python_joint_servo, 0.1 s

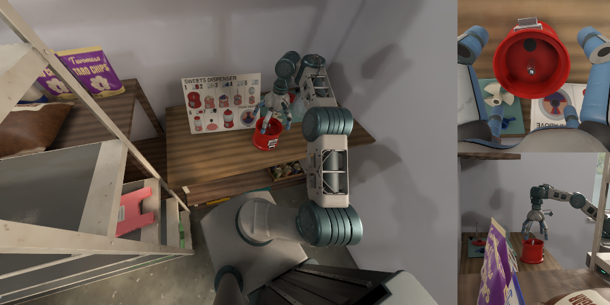R joints 123 -99 51 39 -57 90 1, 434 -274 170, 0 0 -100, 84 55 0, 157, tips 0 -87 157, 86 0 158, 0 88 158, -88 0 158. Torso joints 584. Base. Camera 5 135 704, 51 -22 -83, -39 -92 0
arm.servo_j([2.139, -1.726, 0.883, 0.683, -1.002, 1.574, 0.012])
arm.gripper.move(0.157)
arm.move_thumb(0.000, -0.087, 0.157)
arm.move_index(0.086, 0.000, 0.158)
arm.move_middle(0.000, 0.088, 0.158)
arm.move_ring(-0.088, 0.000, 0.158)
torso.move(0.584)
base.move(0.000, 0.000, 0.000)

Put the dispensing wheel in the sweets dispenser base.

arm.servo_j([2.054, -1.656, 0.673, 0.895, -0.965, 1.576, -0.010])
arm.gripper.move(0.160)
arm.move_thumb(0.000, -0.092, 0.157)
arm.move_index(0.093, 0.000, 0.157)
arm.move_middle(0.000, 0.093, 0.158)
arm.move_ring(-0.094, 0.000, 0.157)
